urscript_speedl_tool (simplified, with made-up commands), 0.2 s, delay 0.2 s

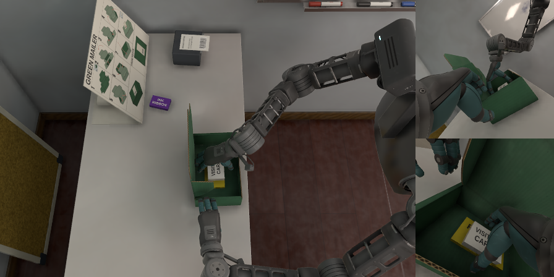R 23 1335 542, 0 100 1, -100 0 -3, 96, tips 15 -9 124, 21 102 125, 4 102 125, -12 103 122. L 7 1274 370, -9 77 63, 7 64 -77, 49, tips 15 -15 124, 21 -79 125, 4 -79 125, -13 -80 122. Base. Camera 2147, 0 90 44, 100 0 0

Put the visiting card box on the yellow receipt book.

right: speedl(in_tool([-0.004, 0.002, -0.069, 0.00, 0.00, 0.00]), a=5)
right: rq_move(0)
right: set_thumb([0.000, 0.000, 0.000])
right: set_index([0.000, 0.000, 0.000])
right: set_middle([0.000, 0.000, 0.000])
right: set_ring([0.000, 0.000, 0.000])
left: speedl(in_tool([0.000, 0.000, 0.000, 0.00, 0.00, 0.00]), a=5)
left: rq_move(123)
left: set_thumb([0.000, 0.000, 0.000])
left: set_index([0.000, 0.000, 0.000])
left: set_middle([0.000, 0.000, 0.000])
left: set_ring([0.000, 0.000, 0.000])
set_base([0.000, 0.000, 0.00])
